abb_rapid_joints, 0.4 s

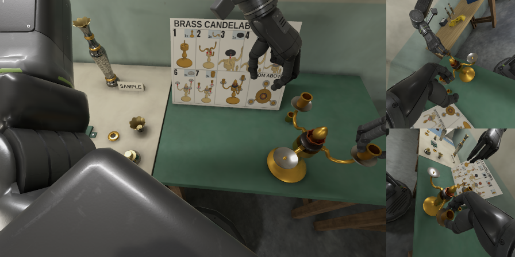R joints 108 54 -111 102 127 -55 -52, 437 -172 218, -1 0 -100, 6 100 0, 20, tips 14 29 124, 24 65 125, 7 63 125, -10 42 56, -22 41 51. L joints 123 43 -118 104 136 -51 -45, 425 99 293, 0 0 -100, -4 100 0, 36, tips 15 -21 124, 24 -73 126, 6 -72 125, -10 -40 66, -22 -39 59. Torso joints 293. Base. Head 35 57. Camera 69 40 608, 41 32 -85, 58 -82 -2
T_ROB_R: MoveAbsJ [108.1,54.0,-110.8,102.1,126.7,-54.7,-52.2], vmax, fine, tool0;
T_ROB_R: g_MoveTo 19.8;
T_ROB_R: Set_thumb [13.6,29.2,124.1];
T_ROB_R: Set_index [24.2,64.6,125.1];
T_ROB_R: Set_middle [6.6,63.4,125.1];
T_ROB_R: Set_ring [-9.7,41.8,56.3];
T_ROB_R: Set_little [-21.6,40.9,51.3];
T_ROB_L: MoveAbsJ [123.4,43.2,-117.7,104.1,136.3,-50.7,-45.4], vmax, fine, tool0;
T_ROB_L: g_MoveTo 35.9;
T_ROB_L: Set_thumb [15.3,-21.4,124.2];
T_ROB_L: Set_index [23.9,-72.6,125.6];
T_ROB_L: Set_middle [6.0,-72.1,125.1];
T_ROB_L: Set_ring [-9.9,-40.1,65.9];
T_ROB_L: Set_little [-21.7,-39.2,59.1];
Set_torso [292.6];
Set_base [0.0,0.0,0.0];
Set_head [35.3,56.6];

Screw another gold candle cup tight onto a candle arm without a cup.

T_ROB_R: MoveAbsJ [121.5,57.0,-125.5,117.7,96.3,-37.1,5.6], vmax, fine, tool0;
T_ROB_R: g_MoveTo 4.8;
T_ROB_R: Set_thumb [17.6,41.2,121.1];
T_ROB_R: Set_index [23.1,58.5,123.4];
T_ROB_R: Set_middle [6.3,58.3,123.1];
T_ROB_R: Set_ring [-10.7,43.7,55.4];
T_ROB_R: Set_little [-21.6,41.9,50.4];
T_ROB_L: MoveAbsJ [123.5,43.2,-117.6,104.0,136.3,-50.8,-45.4], vmax, fine, tool0;
T_ROB_L: g_MoveTo 36.0;
T_ROB_L: Set_thumb [15.1,-21.5,124.2];
T_ROB_L: Set_index [23.8,-72.7,125.6];
T_ROB_L: Set_middle [6.1,-71.7,125.2];
T_ROB_L: Set_ring [-10.0,-40.2,65.6];
T_ROB_L: Set_little [-21.5,-39.2,59.2];
Set_base [0.0,-0.1,0.0];
